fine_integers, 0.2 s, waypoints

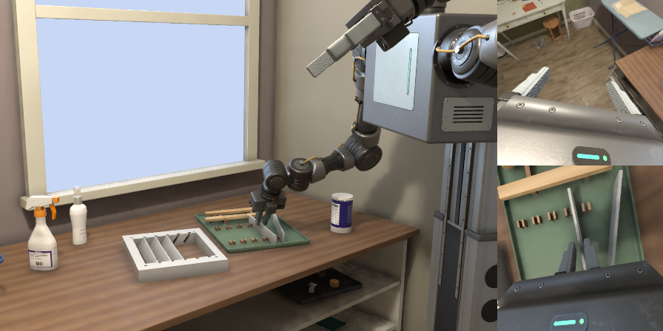R 323 -521 50, 8 -49 -87, -99 -15 0, 16. L 474 496 610, 79 7 -61, -9 -97 -23, 110. Base. Camera 742 1266 630, -20 -96 -21, -98 20 1
32348,-52093,4959,20917,-17936,5558,1615,47390,49644,60961,-26628,2681,-12957,11000,0,0,0

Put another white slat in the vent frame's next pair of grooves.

32413,-52303,4452,20924,-17925,5564,1615,47407,49662,60948,-26627,2681,-12956,11000,-2,-1,2
